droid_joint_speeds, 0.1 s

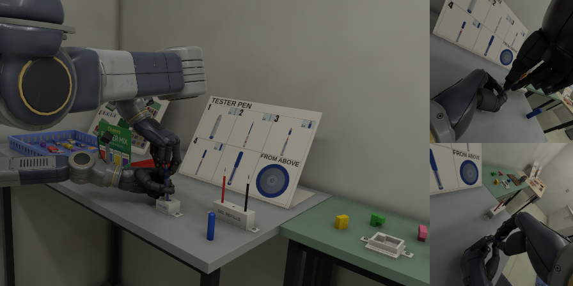R joints -12 91 -103 61 69 -111 139, 519 6 969, 6 -6 -100, 37 -92 8, 1, tips 13 38 124, 24 51 124, 6 56 126, -10 43 55, -22 42 51. L joints 61 22 -86 90 79 -24 22, 522 -11 917, 10 -96 -26, -99 -10 0, 0, tips 19 -44 121, 18 -49 123, 7 -45 62, -10 -43 55, -22 -42 51. Torso joints 590. Base. Camera -91 -660 1248, 75 63 -22, 65 -75 8

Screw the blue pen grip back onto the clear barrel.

[-0.03, -0.02, 0.01, -0.07, 0.03, -0.05, 0.06, 1.00, 0.000, 0.000, 0.000, 0.000, 0.000, 0.000, 0.001, -0.010, -0.003, 0.000, 0.000, 0.000, 0.000, 0.000, 0.000, 0.02, -0.01, -0.01, 0.00, 0.01, 0.00, -0.02, 1.00, 0.000, 0.000, 0.000, 0.000, 0.000, 0.000, 0.000, 0.000, 0.000, 0.000, 0.000, 0.000, 0.000, 0.000, 0.000, 0.002, 0.000, 0.000, 0.00]
